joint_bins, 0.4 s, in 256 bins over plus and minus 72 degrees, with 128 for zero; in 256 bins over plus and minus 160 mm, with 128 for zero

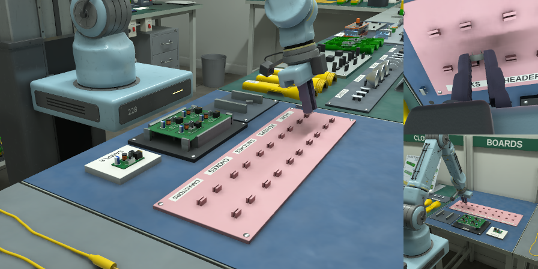R joints -8 37 -3 115 -3 12 3, 579 46 45, 30 0 -95, -1 -100 0, 14. Torso joints 491. Base. Camera 841 -764 319, -50 78 -38, 84 54 0

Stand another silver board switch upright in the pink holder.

140 138 132 101 110 195 100 0 128 128 128 128
